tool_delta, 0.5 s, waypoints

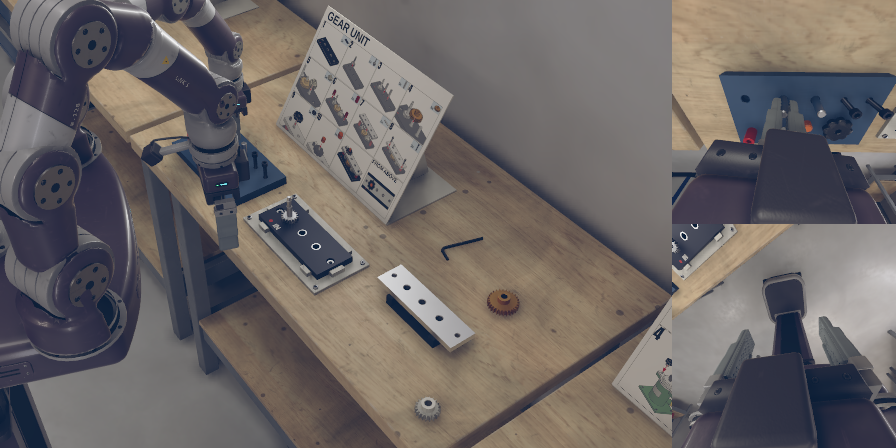R -171 920 994, 0 100 0, 27 0 -96, 94. L -227 1202 1578, 0 100 0, 43 0 -90, 11. Base. Camera 1256, 0 68 73, 100 0 0

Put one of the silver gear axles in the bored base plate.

R500500500 L501519442500500500489 B500500500
